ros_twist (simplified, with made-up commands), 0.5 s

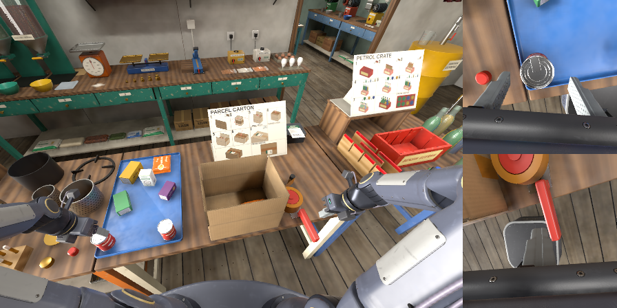R 372 -326 973, 17 26 -95, 0 -96 -26, 0. L 318 479 942, 20 -2 -98, -5 -100 1, 78. Base. Head 0 45. Camera 53 0 1594, 71 0 -71, 0 -100 0

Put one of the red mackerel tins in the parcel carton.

right_twist: {linear: {x: 0.001, y: 0.001, z: 0.000}, angular: {x: 0.00, y: 0.00, z: 0.00}}
right_gripper: {position: 0.000}
left_twist: {linear: {x: 0.006, y: 0.005, z: -0.104}, angular: {x: 0.00, y: 0.00, z: 0.00}}
left_gripper: {position: 0.078}
cmd_vel: {linear: {x: 0.000, y: 0.000}, angular: {z: 0.000}}
head: {pan: 0.00, tilt: 0.00}
